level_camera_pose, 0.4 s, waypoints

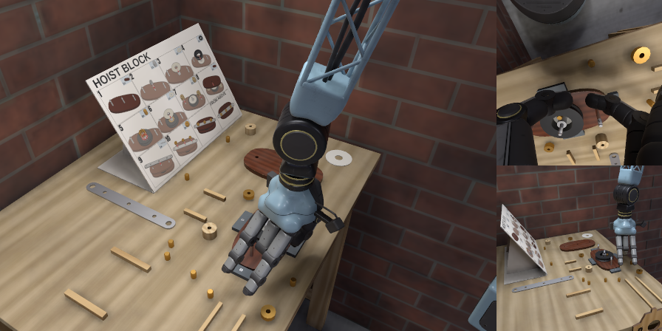R 87 630 528, -1 100 1, -76 0 -64, 17, tips 0 -21 158, 30 123 159, 0 19 160, -30 123 159. Camera 688, 1 63 78, 100 -2 0
R522657382499600501424500436017t500500500i500500500m500500500r500500500

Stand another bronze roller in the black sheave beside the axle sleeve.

R524664371500600501418500443018i500503497r500502498
